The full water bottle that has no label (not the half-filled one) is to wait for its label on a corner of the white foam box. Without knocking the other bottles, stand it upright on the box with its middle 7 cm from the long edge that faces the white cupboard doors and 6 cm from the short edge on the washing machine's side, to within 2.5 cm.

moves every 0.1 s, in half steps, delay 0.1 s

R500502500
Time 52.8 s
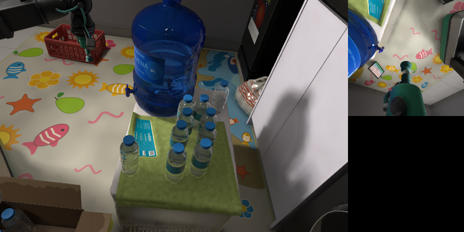C545 R439609419500600500425500434040e417566409

R505502493
R510504484
R520506468
R532506450
R543508433
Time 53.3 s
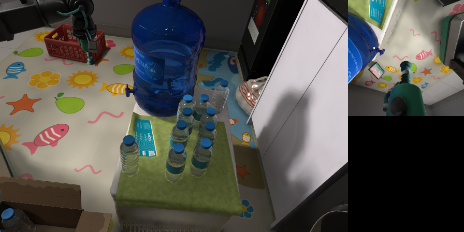C545 R442609414500600500425500434040e419566406

R551510421
R556510411
R558510410
R558512410
R559514409
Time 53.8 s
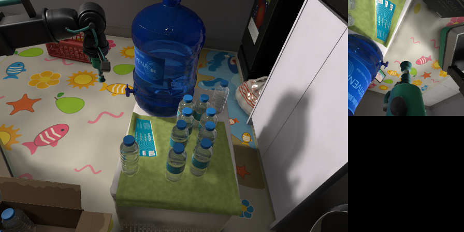C545 R456611393500600500425500434040e431568389

R558516410
R556516411
R556516411
R556518411
R551518421
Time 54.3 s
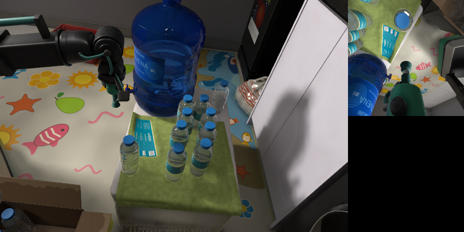C545 R471615370500600500425500434040e445571369

R545518432
R535516448
R523512462
R513506478
hold
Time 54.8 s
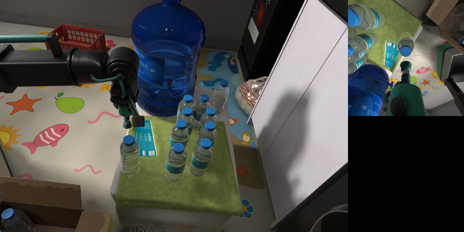C545 R481619355500600500425500434040e455574355

R502502499
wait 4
R498504501
hold
hold
hold
R500512500500500500460
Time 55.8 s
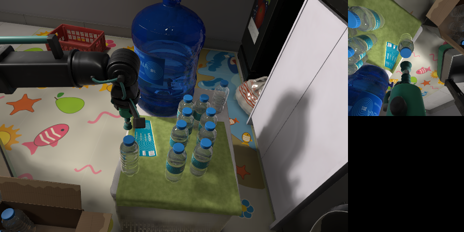C545 R481619355500600500425500434040e456574355

R500526500
R500546500
R500558500
R499554498
R500540500
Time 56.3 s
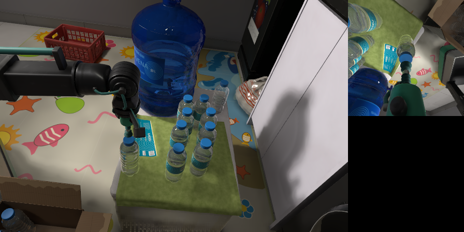C545 R481628355500600500425500434000e456581355

R500530500
R500522500
hold
R500508500
hold
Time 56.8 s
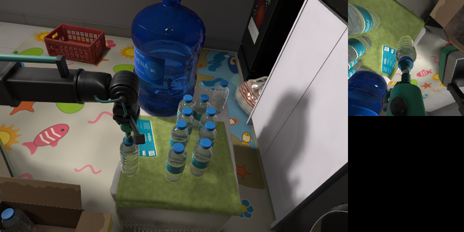C545 R481633355500600500425500434000e456587355

hold
R500498500
R500486500
R500468500
R500454500
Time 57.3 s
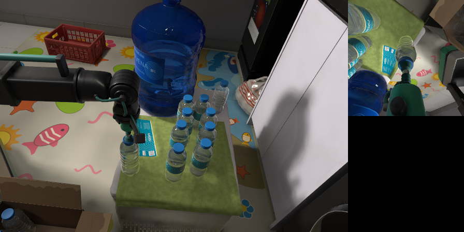C545 R481631355500600500425500434000e456586354

R500456500
R500470500
R498484501
R498494501
hold
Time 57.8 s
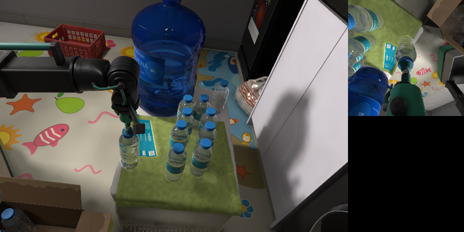C545 R481623355500600500425500434000e456578354

hold
R509500492
R517500483
R530500467
R541498453
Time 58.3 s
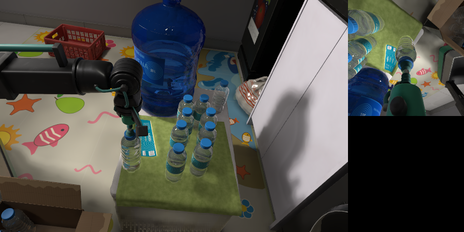C545 R483623353500600500425500434000e458578353

R555498438
R563500432
R572500430
R578500435
R586498444
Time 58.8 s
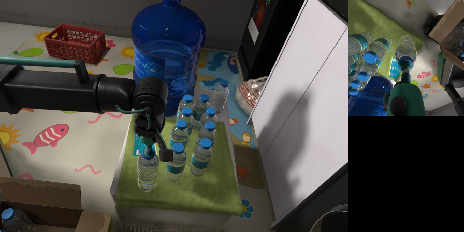C545 R499623336500600500425500434000e472578339

R593498456
R598498473
R602500488
R603500505
R601498518
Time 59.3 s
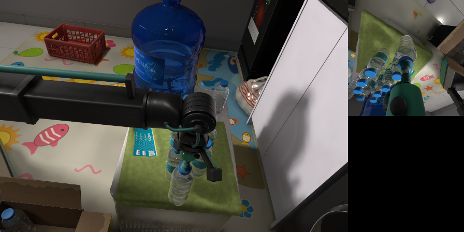C545 R524624328500600500425500434000e496578331

R600498529
R598500536
R594506541
R588510544
R573522538
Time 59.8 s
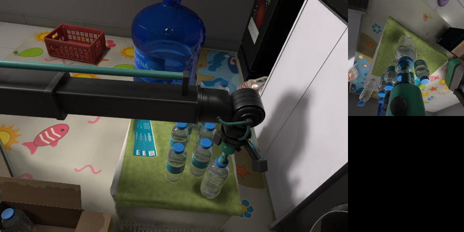C545 R549624336500600500425500434000e522578337

R554532528
R530536517
R512530508
R503524503
R500518503
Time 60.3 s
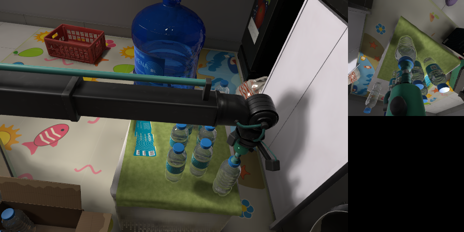C545 R559632341500600500425500434000e534585342

R498510501
hold
R500506500
hold
R501506502500500500530
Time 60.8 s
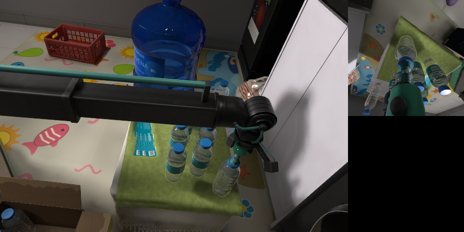C545 R559633341500600500425500434000e533586342

hold
hold
hold
hold
hold
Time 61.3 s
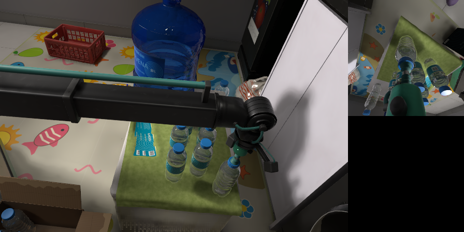C545 R559633341500600500425500434040e534587342

R499502498
R499494498
R500484500
R498466501
R496450501
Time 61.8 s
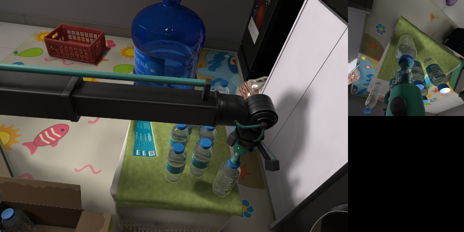C545 R559631341500600500425500434040e533585342

R487432500
R477426501
R467434501
R462444501
R464464501
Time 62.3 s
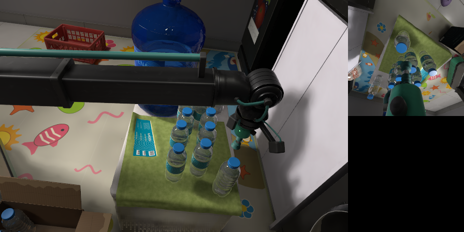C545 R553614342500600500425500434040e529570343

R473482502
R486492502
hold
hold
hold
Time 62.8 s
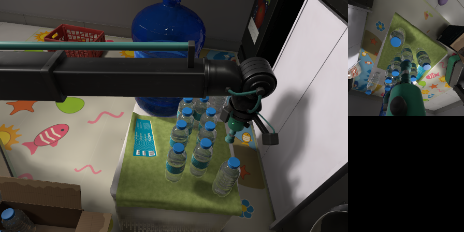C545 R549610342500600500425500434040e524565343

hold
hold
hold
hold
hold
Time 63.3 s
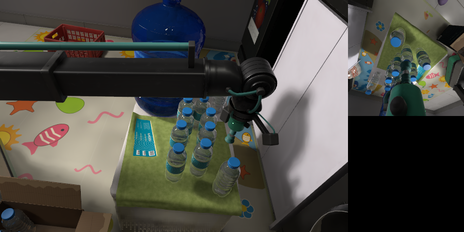C545 R549610342500600500425500434040e524565343

hold
hold
hold
hold
hold
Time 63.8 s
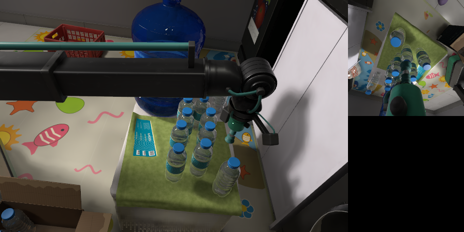C545 R549610342500600500425500434040e524565343

hold
hold
hold
hold
hold
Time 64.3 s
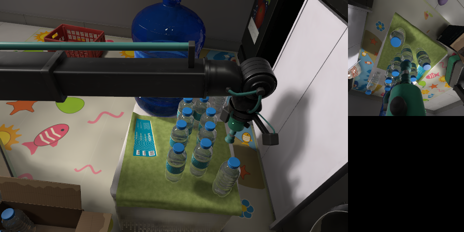C545 R549610342500600500425500434040e524565343

done
